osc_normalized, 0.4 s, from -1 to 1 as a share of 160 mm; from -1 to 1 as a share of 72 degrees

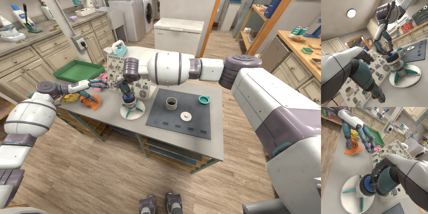R 682 157 192, 0 1 -100, 83 56 0, 19, tips 20 38 153, 35 77 155, 8 79 154. L 717 344 174, 22 -55 -80, -31 74 -59, 119, tips 21 14 152, 30 -130 154, 6 -130 154. Base. Head -6 52. Camera 149 -9 701, 61 -7 -79, -11 -99 0

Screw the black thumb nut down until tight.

[0.003, -0.002, 0.010, 0.003, 0.001, -0.291, 0.88, -0.037, -0.170, 0.059, 0.020, 0.094, 0.032, 0.002, 0.074, 0.030, 0.000, 0.000, 0.000, 0.000, 0.000, 0.000, -1.00, 0.000, 0.000, 0.000, 0.000, 0.000, 0.000, 0.000, 0.000, 0.000, 0.000, 0.000, 0.000, 0.000, 0.000]
